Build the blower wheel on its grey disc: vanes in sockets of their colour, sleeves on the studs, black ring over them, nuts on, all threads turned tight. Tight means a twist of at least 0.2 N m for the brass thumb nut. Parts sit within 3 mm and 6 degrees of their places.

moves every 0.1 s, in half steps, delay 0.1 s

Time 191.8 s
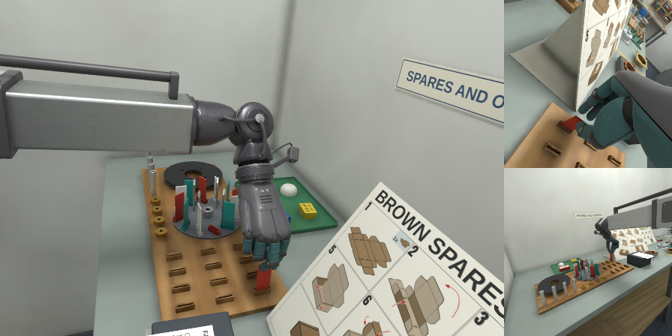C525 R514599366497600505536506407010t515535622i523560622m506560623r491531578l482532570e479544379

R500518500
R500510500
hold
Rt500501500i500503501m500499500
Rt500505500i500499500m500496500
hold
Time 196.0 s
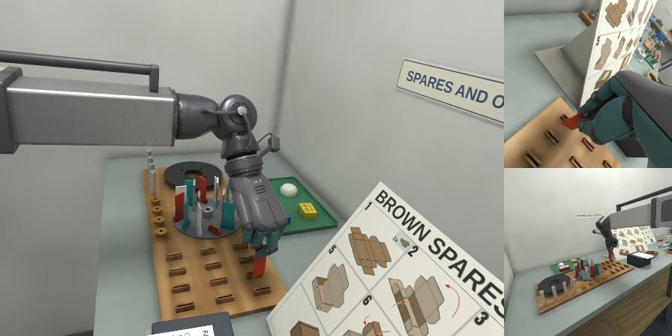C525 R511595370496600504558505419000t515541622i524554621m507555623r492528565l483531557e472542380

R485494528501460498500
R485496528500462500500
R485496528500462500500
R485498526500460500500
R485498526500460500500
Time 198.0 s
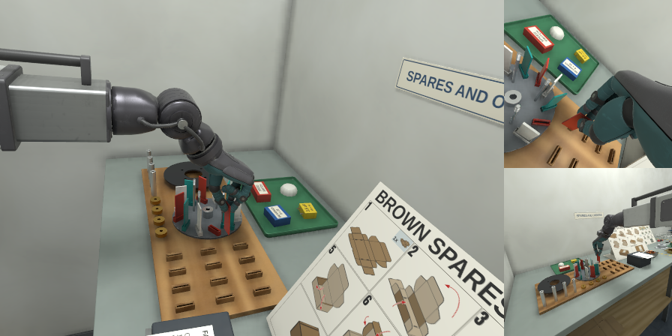C525 R494593399497600498588503547000t515541622i524554621m507554622r492529563l483531556e450540374

R484500530500460500500
R484500530502460501500
R484500530502462501500
R487508523502468501500
R492514516500476500500
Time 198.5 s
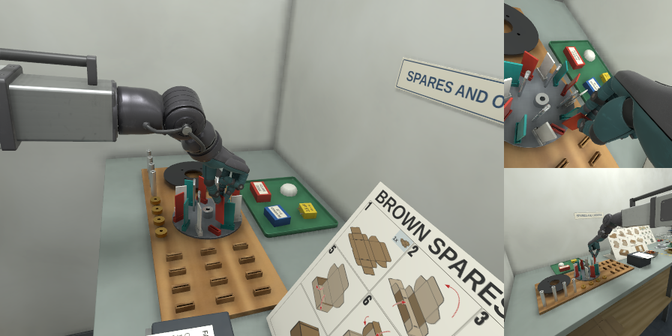C525 R490593406498600498569503572000t515541622i524554621m507554622r492529563l483531556e452540375

R497512507500486500500
hold
hold
hold
R501502498
R500504494500502504500
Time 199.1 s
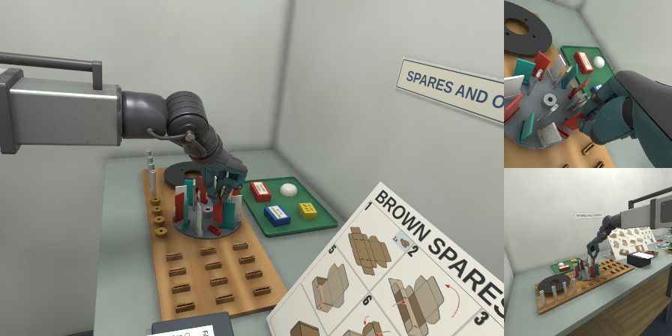C525 R489595408499600498560503580000t515541622i524554621m507554622r492529563l483531556e453542375

R499506491500502506500
R499508491498502506500
R498510495
R499510497
R500512500
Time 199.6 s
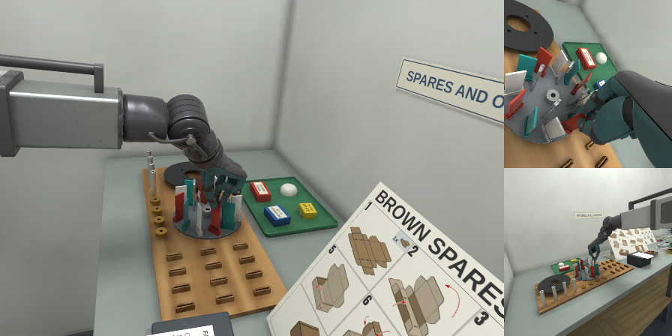C525 R488597406495600497561505579000t515541622i524554621m507554622r492529563l483531556e454543374

R502512501
R502512501t502513495i498494498m499494497
R503512499
R503512499
R503512499
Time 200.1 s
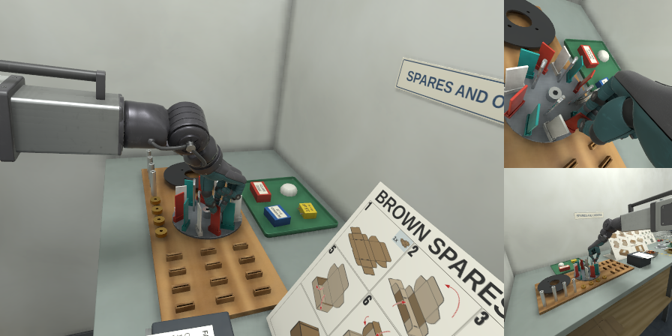C525 R488600406495600497561505579000t515541622i523554621m507554622r492529563l483531556e454545374

hold
R502500501
hold
hold
hold
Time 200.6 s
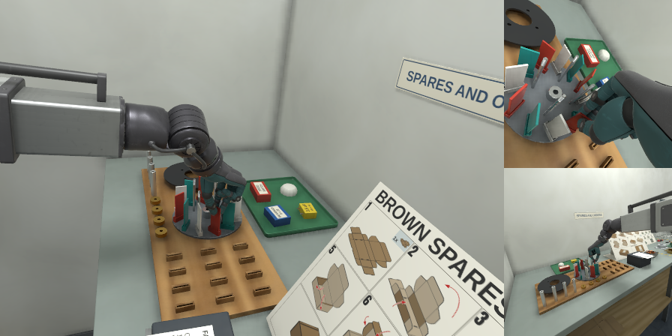C525 R488601406495600497561505579000t515541622i523554621m507554622r492529563l483531556e454546375

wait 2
Rt502512495
Rt501506498i500497499m500497499r499500500
Rt500499500i500501500m500501500r500500501
Rr501500500
R501502498r500500499
Rt500499500i500501501m500501500r500500499
Rt500498500m500502500r499500500
Rt500496500i500503501m500504500
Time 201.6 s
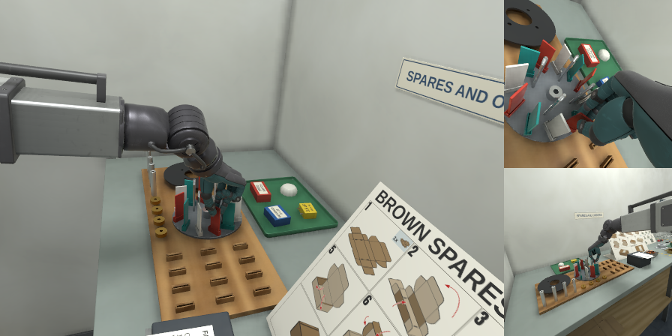C525 R488601406495600497561505579003t515539622i523556622m507556622r493529564l483531556e454546374

Rr500500503l500500502
Rr500501506l500500508
Ri500502500l500500510
Rl500500505
Rr499502505l500500505
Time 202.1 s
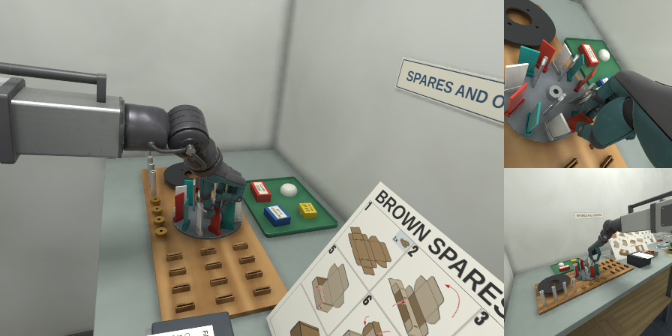C525 R488601406495600497561505579009t515535622i523559622m507560622r492529570l482531564e454546374

Rr499502505l500500505
hold
Rr500501503l500501502
R500488500r500500502l500501502
R500470500
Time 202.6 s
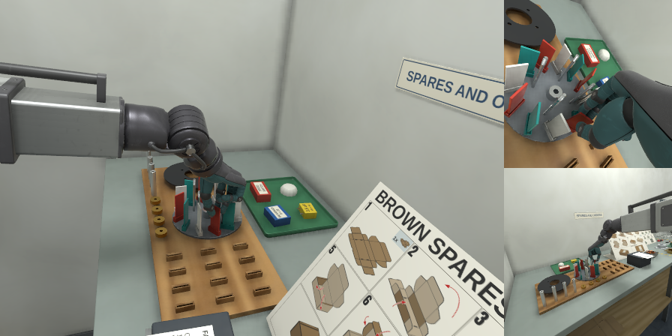C525 R488601406495600497561505579010t515535622i523560622m507560622r492532577l482531569e454546374

R502456501l500501502
R503454499
R501466498
R501484498
hold
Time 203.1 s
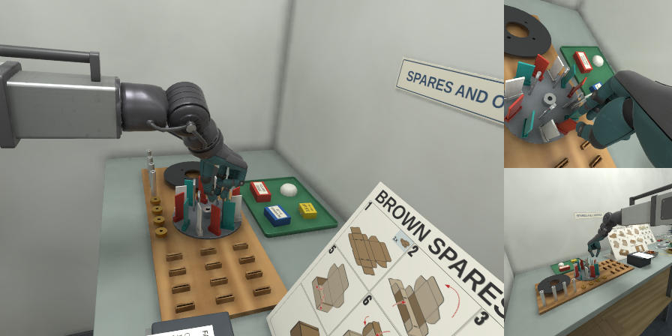C525 R488591406495600497561505579010t515535622i523560622m507560622r492531578l481532571e453538374

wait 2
Rt500498500i500503500
Rt500488502i500515501m499493495
Rt500472503i497530500m498483484
Rt501465501i494536497m499480472
Rt500468498i494528495m500485473
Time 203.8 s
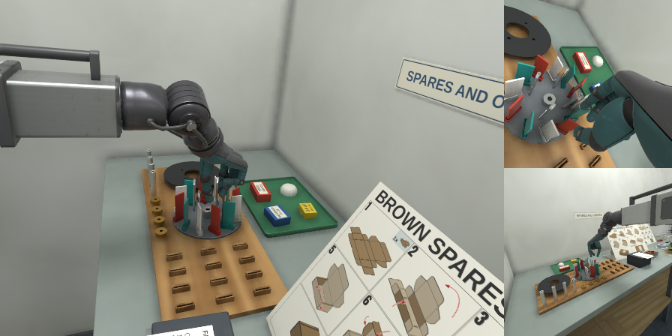C525 R488591406495600497561505579019t515528624i523569624m506556620r492531578l481532571e453538374

Rt500480497m501494483
Ri497506498m501497492
Rm501499496
hold
R500490500m500500498
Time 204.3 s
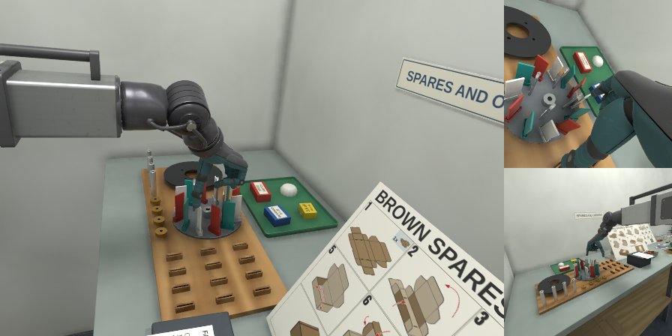C525 R488591406495600497561505579064t515491623i516603619m506537589r492531578l481532571e453538374

R499476504
R480474518
R456488536
R436498554t500504500i500497501
R426502563501500498500t500507500i500494502
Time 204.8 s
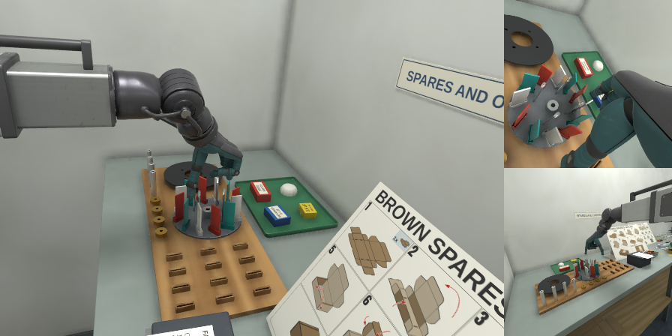C525 R485587409495600497561505579065t515490622i515603619m506536587r492531578l481532571e449534377

R422504566t500510500i500491503
R422504566t500510500i500490503
R422506566500500500500t500510499i500490502
R423508564t500510500i499489502
R426512561t500510500i499489501
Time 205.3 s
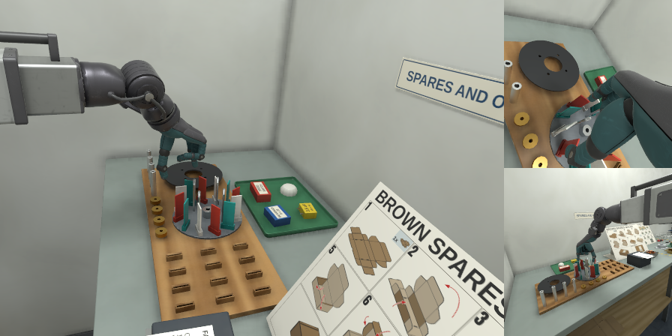C525 R463588427497600497561505579045t515503622i516591622m506536587r492531578l481532571e430535390

R430514558t500508500i500490501
R442518550t500506500i500490500
R454522540503500499500t500504500i500490500
R467524528t500505500
R481524514t500507500i500493500
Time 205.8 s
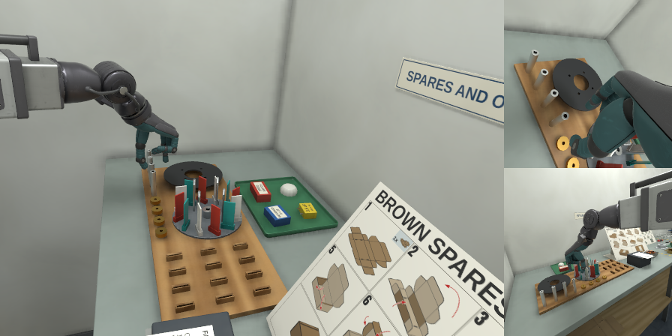C525 R446592441497600497562504579025t515515622i515575623m506536587r492531578l481532571e415539401

R493518506t500508500i500495500
Rt500508500
R503502499t500504500i500498500
Rt500505500
Rt500504498i500495499l501500500
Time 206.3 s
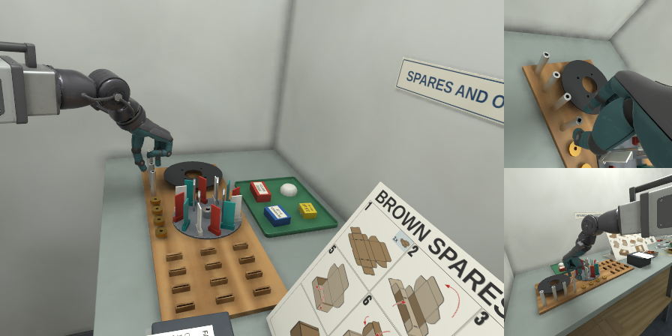C525 R443596443498600497562504579012t515525622i515567623m506536587r492531578l481532571e413542403

Rt500502500i500499500
Ri500501500
hold
R503500497
hold
R503500499
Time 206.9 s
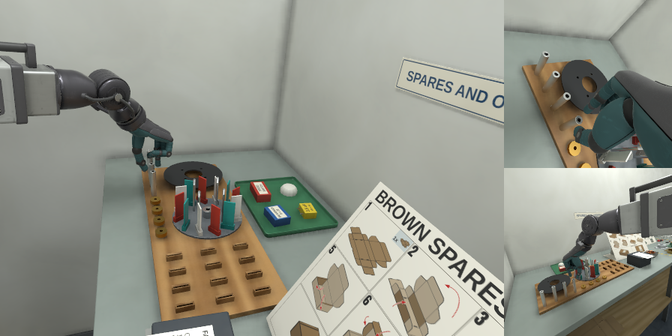C525 R443596443497600497562504579009t515528622i515567623m506536587r492531578l482532570e413542402

hold
R502504501
R504516501
R504526501
R504528501
R502524501
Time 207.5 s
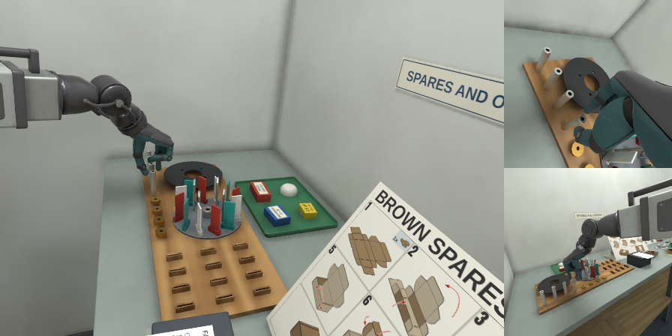C525 R444599443497600497562504579009t515528622i515567623m506536587r492531578l482532570e413544403

hold
R503504499
Rt500502500i500499500
Rt500505500i501496500
Rt500506499i501495499
Rt500506499i501495499
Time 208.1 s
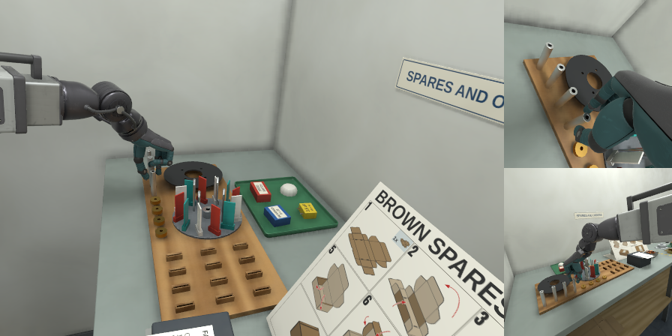C525 R444602443497600497562504579007t515529622i515566623m506536587r492531578l482532570e414547403

Rt500505500i500498500
Ri499503500
Rt500499500i499506501
Rt500506498i500498500m500499499r500499499l500500499
Rt501512496i502489498m500498496r500499496l501499497
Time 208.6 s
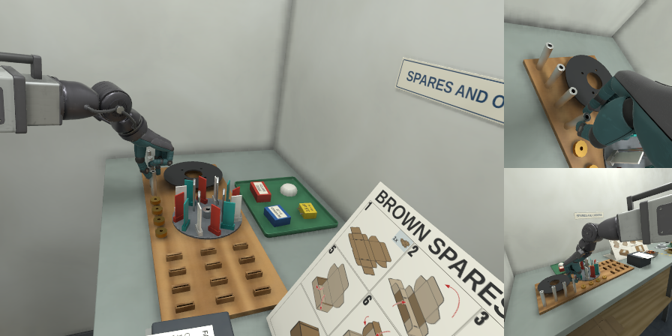C525 R444602443497600497562504579000t515536622i515564623m506536587r492531578l482532570e414547403

Rt501515495i502485497r500499496l502499496
Rt501500500i500498500m500501501r500500501l500501501
Rt501506498i500494499m500500501r499500500l500501501
Rt502512495i502489497m500499496r500499496l501500498
Rm500498496r500499496
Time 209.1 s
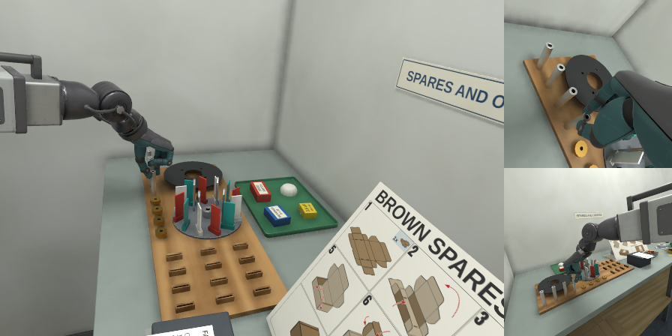C525 R444602443497600497562504579000t515537622i516561622m506536585r492531577l482532569e414547403

Rt502514495i502487497m501498496r500499496l502500496
Rm501499496r500499496l501500496
Rm500499496r500499496
Rm500499496r500499496l501500496
R503488499m500499496r500499496l501500496
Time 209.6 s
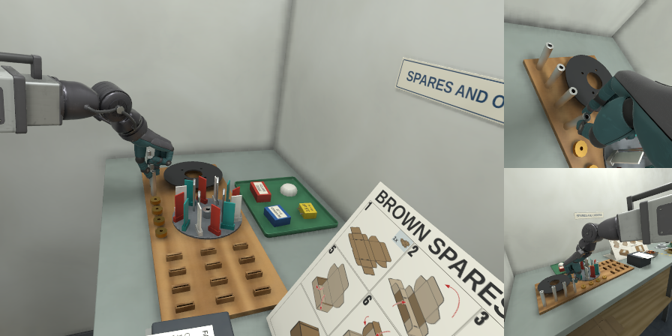C525 R444602443497600497562504579000t515538622i516560622m507533579r492529571l483531562e414547403

R503470499m500499496r500499496
R509446495i502489497m500499496r500500496l500500498
R517426490m500500496
R536418480497502501500
R557422469t502514494m500500497r500500497
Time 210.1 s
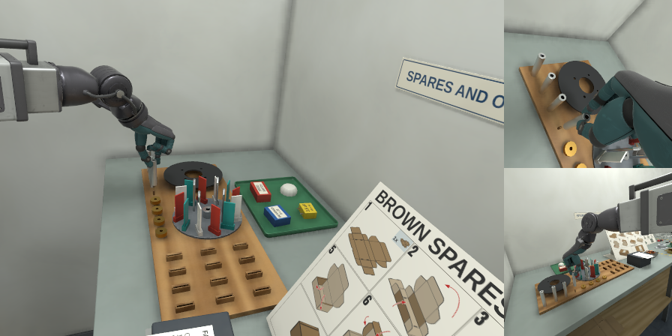C525 R445591442498600497562504579000t515538622i517560622m507532573r492528566l483531557e415538402

R576438459499502502500
R587454455499502502500
R593470451
R598480448497502501500
R595488449
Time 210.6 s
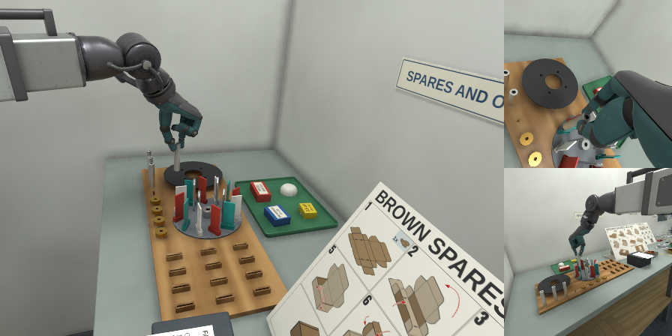C525 R464576432496600496563505578000t515538622i517560622m507532570r492528564l483531557e431526396

R590494452
R580498456498502499500
R569500463
R552500471
R538502481
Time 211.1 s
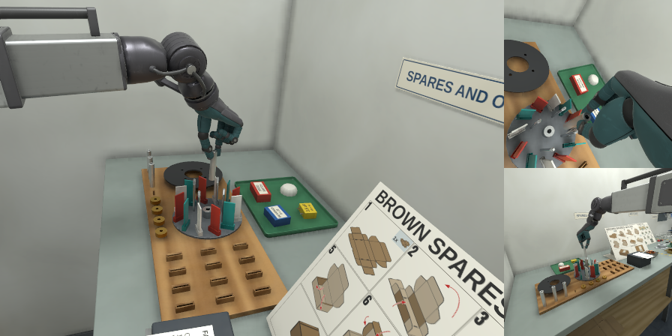C525 R486575420495600495564507577000t515538622i517560622m507532570r492528564l483531557e451524388

R524502488500502500500
R510502495
hold
hold
hold
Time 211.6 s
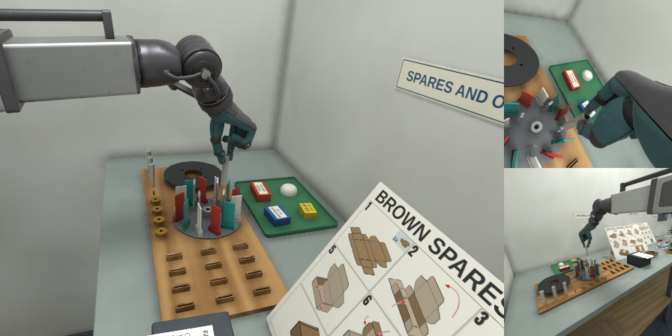C525 R491575418495600495564507576000t515538622i517560622m507532570r492528564l483531557e456524386

hold
hold
R500500500t503514494i501489497r500501498l501500500
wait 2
R502500501
R502502501503500499500
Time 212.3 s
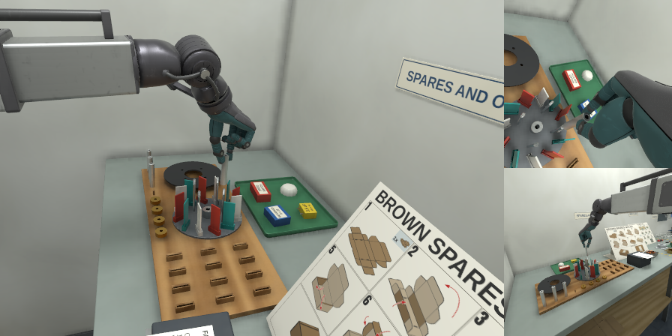C525 R491575418495600495564507576000t516538622i516560622m507532570r492529564l483531556e456524386

R501506498507500494500
R500510496507500494500
R501512496
R503512499
R503512499
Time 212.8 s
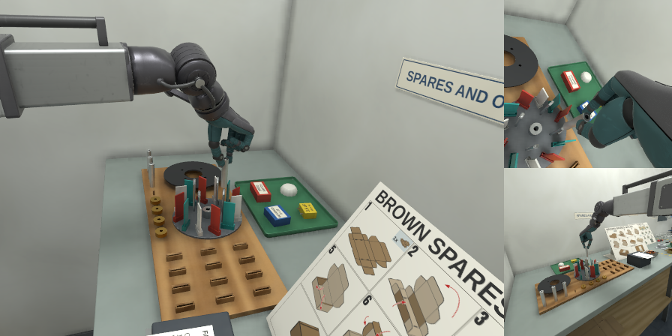C525 R491577418498600499565502576000t516538622i516560622m507532570r492529564l483531556e454527384

R501510498
R500510500
R502508501
hold
R501502498
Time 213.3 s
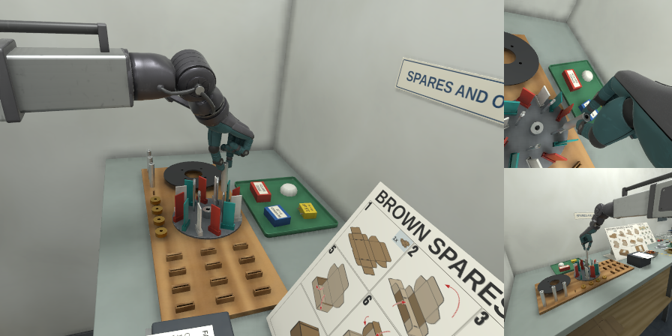C525 R491580418498600499565502576000t516538622i516560622m507532570r492529564l483531556e454529384

hold
hold
R502508501
R502520501
R502536501
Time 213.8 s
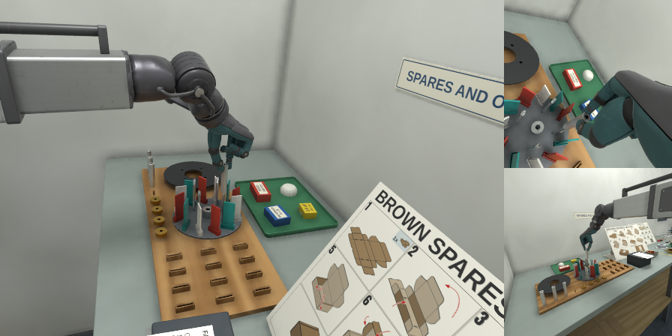C525 R491581418498600499565502576000t516538622i516560622m507532570r492529564l483531556e454530384

R503546499
R503552499
R501552498
R500550500
R502542501
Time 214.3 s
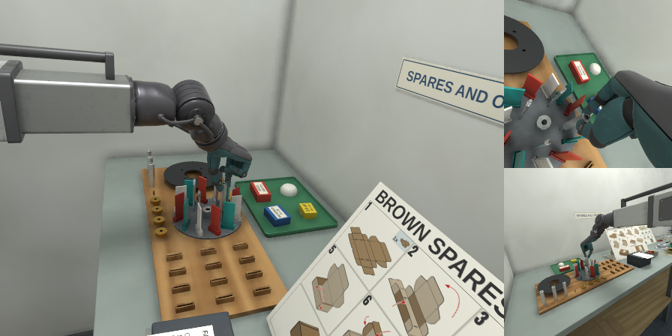C525 R491593417498600499565502576000t516538622i516560622m507532570r492529564l483531556e454539384

R502534501
R500526500
R501516498
hold
R502502501
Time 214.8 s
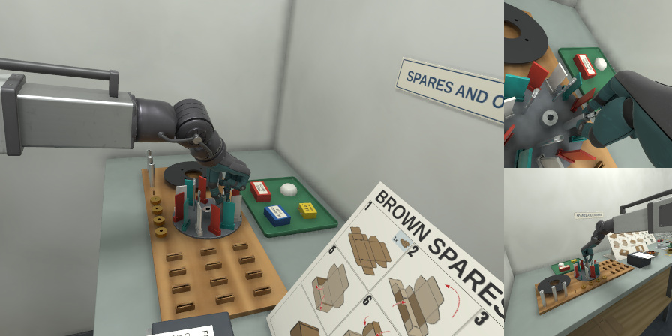C525 R491600417498600499565502576000t516538622i516560622m507532570r492529564l483531556e454546384

R502500501
Ri501490497
Rt501507498i501495499r500500499
Rt500499500i501500500r500500501
Ri500501500r499500500
Rr500500499
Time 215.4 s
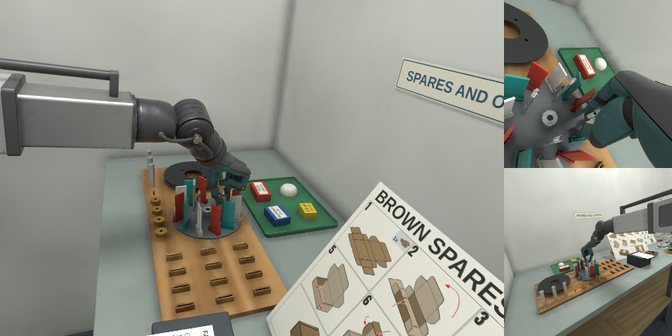C525 R491600418498600499565502576000t516537622i516561622m507532570r493529564l483531556e454546384

Rt500500499i499501500r500500499
Rt500499500i499501500
Rt500494500i499505501m500500502r500500501l500500501
Rt500493500i499506501m500501507r500500505l500500506
Ri500504500m500500509r499501509l500499507
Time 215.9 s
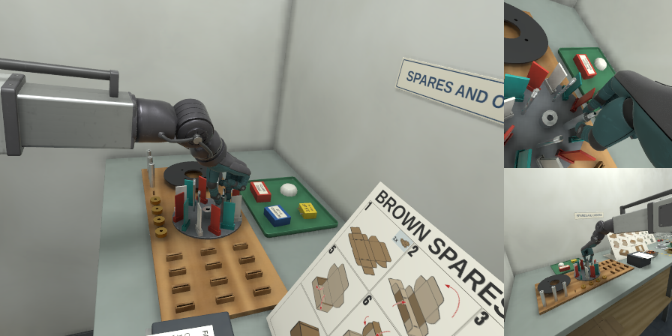C525 R491600418498600499565502576001t516533622i515565623m507532571r493529565l483531557e454546384

Ri500501500m500502510l499500506
Rt499499500m500502506l500500506
Rr499502505l500502507
Rm500501503r500501503l500501503
Rm499501503r500501503l500501502
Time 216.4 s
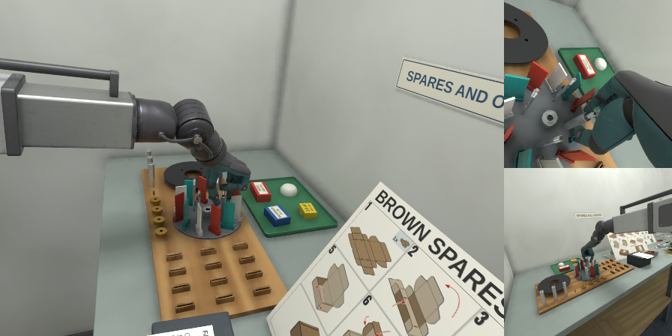C525 R491600418498600499565502576007t515528622i515567623m507534582r491530576l482531567e454546384

Rm499501503l500501502
Rm500501503l500501503
Rm500501502
R500488500
R499468502l500500501
R483456515
R457454533
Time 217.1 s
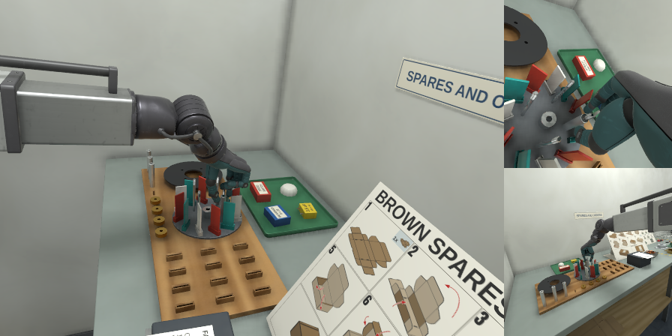C525 R491599418498600499565502576008t515528622i515567623m506536586r492531578l482532570e454544384

R432462548
R417476558499498502500
R411488562
R410496564
R410500564
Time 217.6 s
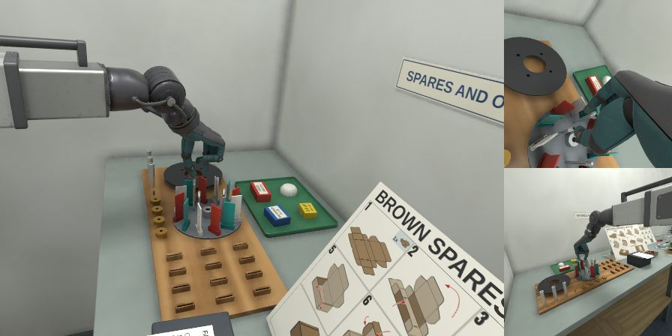C525 R473589430498600498564503577008t515528622i515567623m506536586r492531578l482532570e439537394

R410502565499498502500
R410504564
R416508559
R428514551
R440518543
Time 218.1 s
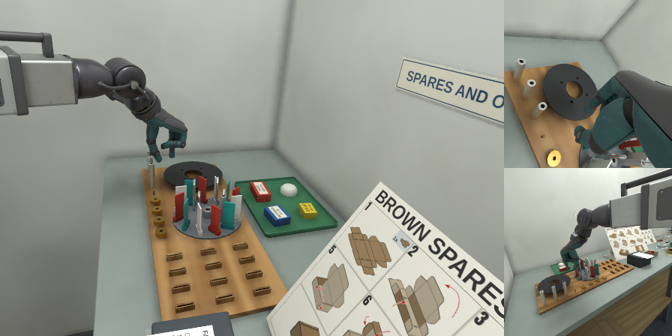C525 R452590445498600497564504577008t515528622i515567623m506536586r492531578l482532570e418537406

R459522529
R476526516499500502500
R491522507
hold
hold
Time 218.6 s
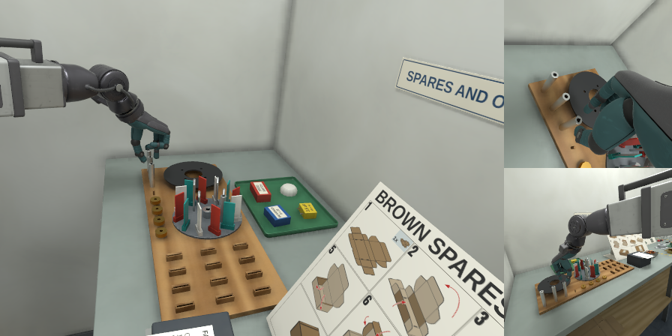C525 R439596454498600497564504577008t515528622i515567623m506536586r492531578l482532570e410542412

hold
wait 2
R505500498
hold
hold
R503502499
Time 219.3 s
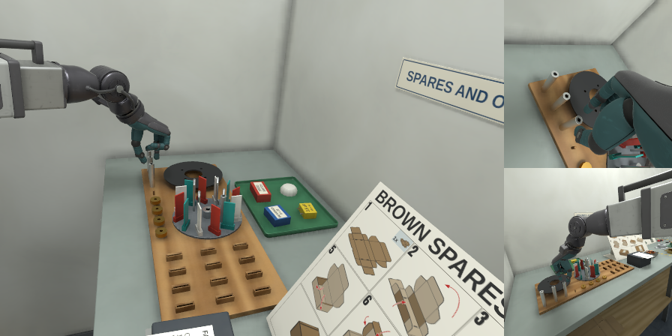C525 R440596453497600497564504577008t515528622i515567623m506536586r492531578l482532570e410542412

R502512501
R504524501
R504530501
R504524500
R503514499
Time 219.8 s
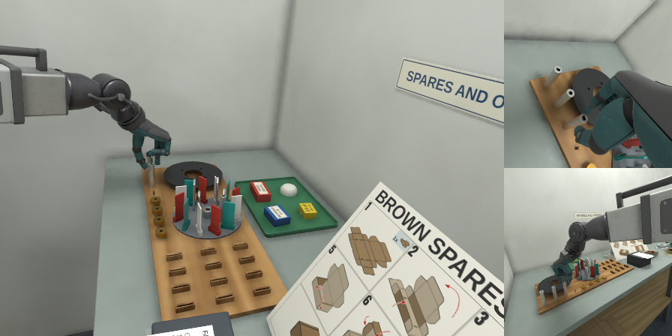C525 R440601454497600497564504577008t515528622i515567623m506536586r492531578l482532570e411545413

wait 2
Rt500501500
Rt500504501i500497500
hold
Rt500504500i500497500
Rt500506500i500496500
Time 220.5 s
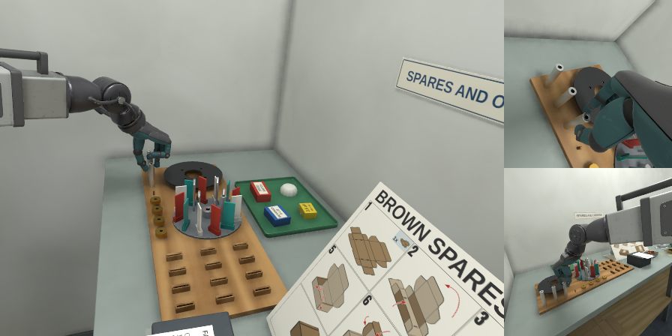C525 R440602454497600497564504577005t515530622i515566623m506536586r492531578l482532570e411547413

Ri501495499
Rt500504500i501495499
Rt500501499i500499500
Rt501506497i500496499m500500499r500500498l500500499
Rt501511496i501490498m500498496r500499496l501499496
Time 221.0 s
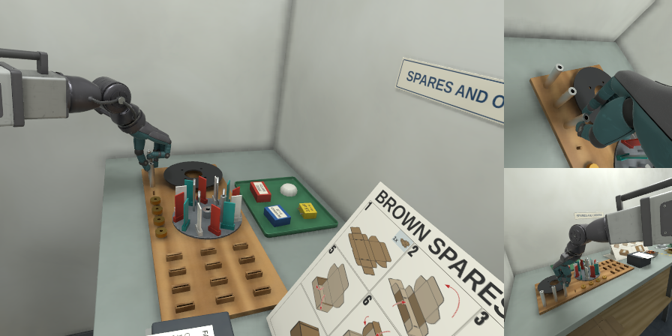C525 R440602454497600497564504577000t515535623i516561622m506536586r492531578l482532570e411547413

Rt502513495i502487497m500498496l502499496
Rm500498496r500499496l502499496
Rt502514495i502487496m500498496r500499496l502500496
Rm501499496r500499496l501499496
Rm501499496r500499496l501499496
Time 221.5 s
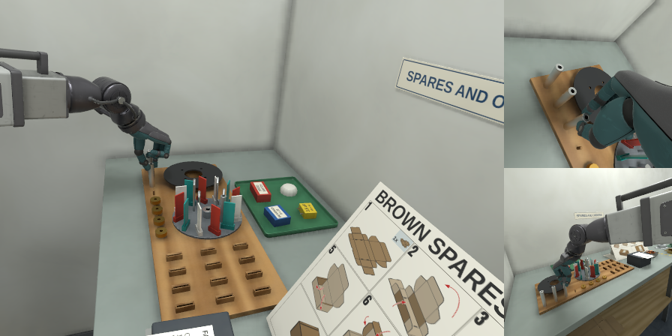C525 R440602454497600497564504577000t515537622i516560622m506534581r492530574l483531565e411547413

R503496499m500499496r500499496l500499496
R503482499m500499496r500499496
R503462497m500499496r500499496l500500498
R511440494m500499496r500499496l500501498
R524424488
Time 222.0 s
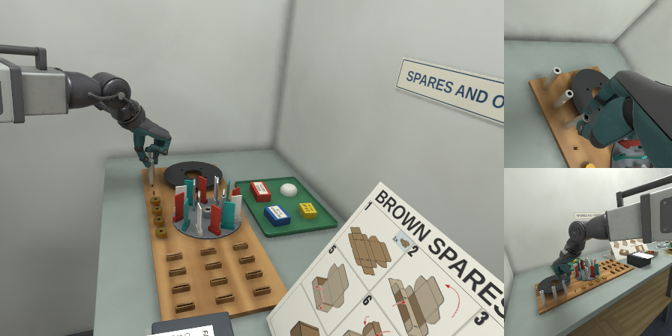C525 R440598454497600497564504577000t515537622i516560622m507532575r492528568l483530559e411544412

R546424477m500500497r500500497
R564432467499502502500
R580446461
R588460457497502501500m500501498r500501498
R594472453
